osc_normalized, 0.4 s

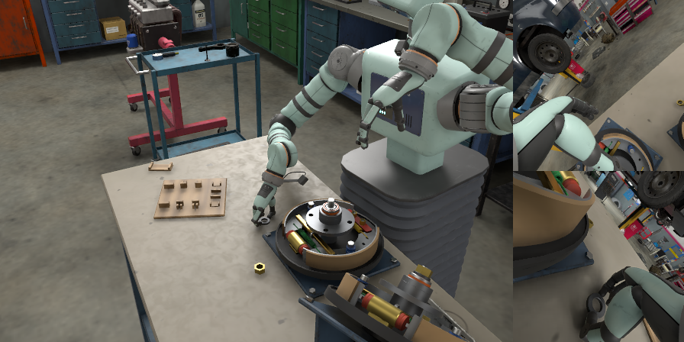R 456 -108 -3, 0 -1 -100, 96 27 0, 16, tips 14 19 90, 14 58 91, 5 37 58. L 444 280 434, 1 0 -100, -100 0 -1, 81, tips 13 10 103, 18 -89 104, 3 -90 105. Base. Camera 1031 804 814, -45 -73 -51, -84 54 -3

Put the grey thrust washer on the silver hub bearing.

[0.001, -0.004, 0.036, 0.000, 0.000, 0.000, 0.97, 0.000, 0.000, 0.000, 0.000, 0.000, 0.000, 0.000, 0.000, -0.010, 0.000, 0.000, 0.000, 0.000, 0.000, 0.000, -1.00, 0.000, 0.000, 0.000, 0.000, 0.000, 0.000, 0.000, 0.000, 0.000, 0.000, 0.000, 0.000]
